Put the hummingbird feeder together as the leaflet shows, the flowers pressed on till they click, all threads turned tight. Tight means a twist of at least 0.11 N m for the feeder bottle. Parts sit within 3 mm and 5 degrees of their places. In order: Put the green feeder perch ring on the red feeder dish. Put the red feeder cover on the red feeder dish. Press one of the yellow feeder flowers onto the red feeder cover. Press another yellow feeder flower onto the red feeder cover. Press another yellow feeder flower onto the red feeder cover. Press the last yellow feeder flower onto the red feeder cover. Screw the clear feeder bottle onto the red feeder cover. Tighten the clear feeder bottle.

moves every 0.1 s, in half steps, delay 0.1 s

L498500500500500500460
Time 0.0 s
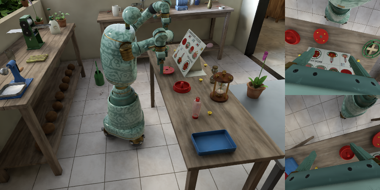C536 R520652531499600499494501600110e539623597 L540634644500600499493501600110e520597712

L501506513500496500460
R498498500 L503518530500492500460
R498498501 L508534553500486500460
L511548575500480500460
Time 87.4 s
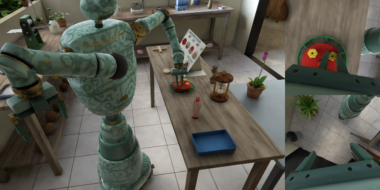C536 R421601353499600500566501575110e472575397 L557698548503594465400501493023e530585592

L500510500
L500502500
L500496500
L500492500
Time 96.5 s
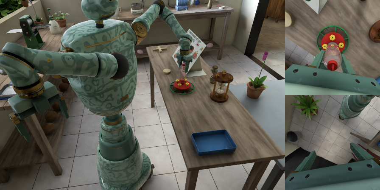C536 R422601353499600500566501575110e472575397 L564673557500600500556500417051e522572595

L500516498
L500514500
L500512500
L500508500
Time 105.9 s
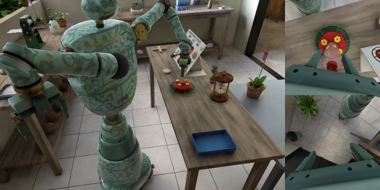C536 R422601353499600500566501575110e472575397 L564679556500600500533500594064e530568588

L500498500500412500500
L500500500500388500500
L500500500500386500500
L498498500500384500500
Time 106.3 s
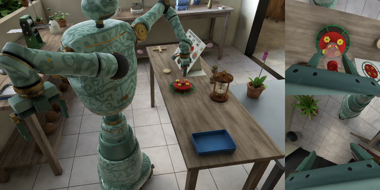C536 R422601353499600500566501575110e472575397 L564678556500600500482500598064e530569589

L498498500500384498500
L500498500500384498500e492508508
L500500502500386500500
L500500500500386500500
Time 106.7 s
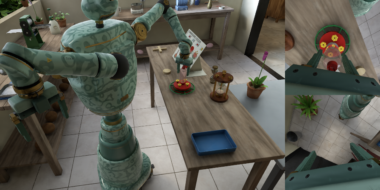C536 R422601353499600500566501575110e472575397 L564678556500600500415500553064e529570590

L500498500500384500500
L500498500500384500500
L500498502500384500500
L498500500500384500500e492510508
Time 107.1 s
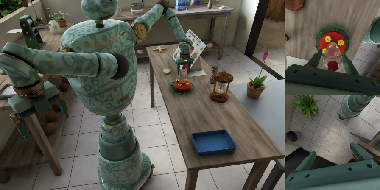C536 R422601353499600500566501575110e472575397 L564678556500600500403500474064e528571591

L500498500500384498500
L500498500500386498500
L500498502500384500500
L498500500500386500500
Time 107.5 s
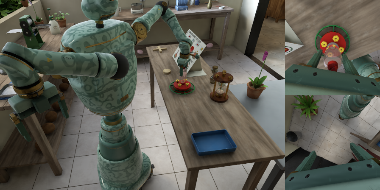C536 R422601353499600500566501575110e472575397 L564678556500600500455500411064e527573592

L500500500500384500500
L500500500500386500500e494510507
L500498500500384500500
L498498500500386500500
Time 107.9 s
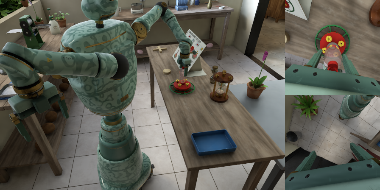C536 R422601353499600500566501575110e472575397 L564678556500600500535500406064e526574593

L498498500500392500500
L500500500500432500500
L500500500500472500500
hold
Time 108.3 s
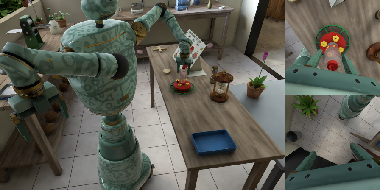C536 R422601353499600500566501575110e472575397 L564678556500600500587500451064e525575594

L500498500500500500481
hold
hold
hold
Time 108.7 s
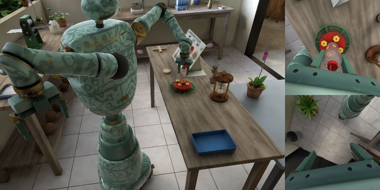C536 R422601353499600500566501575110e472575397 L564678556500600500588500453051e525575594

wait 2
L498502500500516500500
L498504500500536500500
L498506500500566500500e505504497
L498506500500592500500
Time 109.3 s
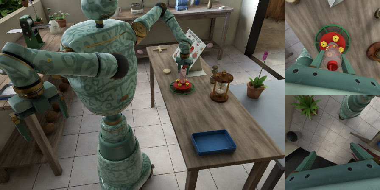C536 R422601353499600500566501575110e472575397 L564678556500600500582500443051e525575594

L498506501500604500500
L498506501500610500500
L498506501500610500500
L498506501500608500500e505500497
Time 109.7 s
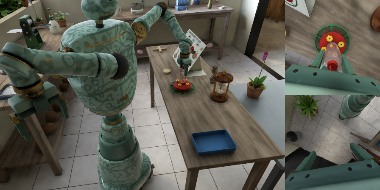C536 R422601353499600500566501575110e472575397 L564678556500600500526500403051e526574593

L500506502500606500500
L500506502500608500500
L500506502500610500500
L500506502500608500500
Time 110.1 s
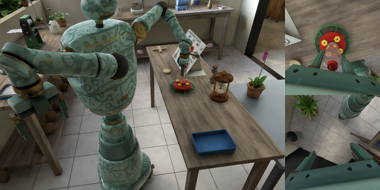C536 R421601353499600500566501575110e472575397 L564678556500600500452500412051e527573592

L500506502500608500500
L500506502500608500500
L500506502500610500500e502500499
L500506502500608500500
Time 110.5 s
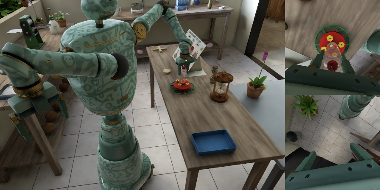C536 R421601353499600500566501575110e472575397 L564678556500600500404500471051e528571591

L500506502500608500500
L500506502500610500500
L500506502500608500500
L500506502500604500500
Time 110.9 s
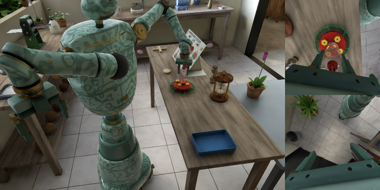C536 R421601353499600500566501575110e472575397 L564678556500600500411500546051e529570590

L500506502500582500500
L500508502500558500500
L500510502500542500500
L500512502500540500500
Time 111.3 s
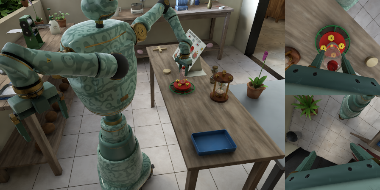C536 R421601353499600500566501575110e472575397 L564679556500600500452500588051e530569589

L500514502500548500500e504510501
L500514502500554500500
L500514502500556500500
L500514502500558500500
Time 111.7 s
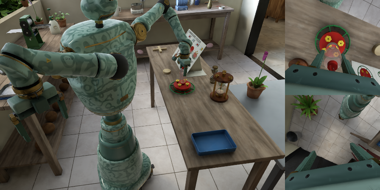C536 R421601353499600500566501575110e472575397 L564679556500600500482500598051e530569589

L500514502500558500500
L500512502500554500500
L500512502500536500500
hold
